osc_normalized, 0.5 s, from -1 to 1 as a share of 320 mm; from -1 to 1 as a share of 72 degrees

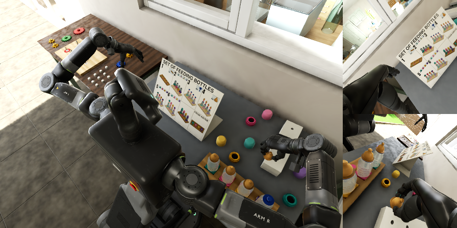R 385 -354 150, 0 0 -100, 8 100 0, 23, tips 15 28 124, 24 65 125, 7 65 125, -10 42 58, -22 41 53. L 329 433 293, 0 -1 -100, -94 34 0, 96, tips 15 12 123, 21 -106 124, 4 -106 125, -13 -107 122, -28 -104 102. Base. Camera -105 -338 974, 38 45 -81, 67 -74 -10

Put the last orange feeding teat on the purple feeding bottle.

[-0.357, -0.175, 0.128, 0.001, -0.003, 0.045, 0.56, 0.000, -0.008, 0.003, -0.001, 0.005, 0.001, 0.001, 0.004, 0.000, 0.000, -0.003, 0.010, 0.000, -0.004, 0.008, -0.002, 0.000, 0.001, 0.001, -0.001, 0.000, -1.00, 0.000, 0.000, 0.000, 0.000, 0.000, 0.000, 0.000, 0.000, 0.000, 0.000, 0.000, 0.000, 0.000, 0.000, 0.000, 0.000, 0.000, 0.000]
